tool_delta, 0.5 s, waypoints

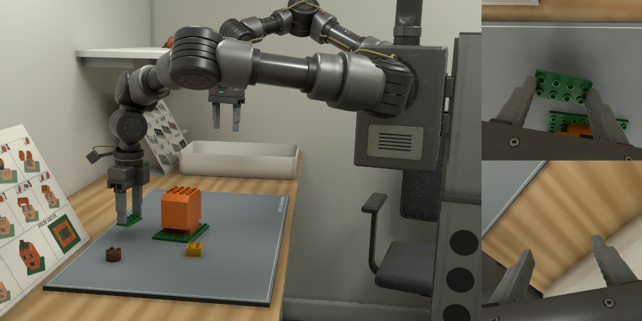R -40 267 1819, 0 100 0, -78 0 62, 67. L -248 402 1310, 0 100 0, 34 0 94, 57. Base. Camera 1242, 0 20 98, 100 -2 0

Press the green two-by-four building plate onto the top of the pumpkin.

R500500500500500500500 L456527416500499500490 B500500500
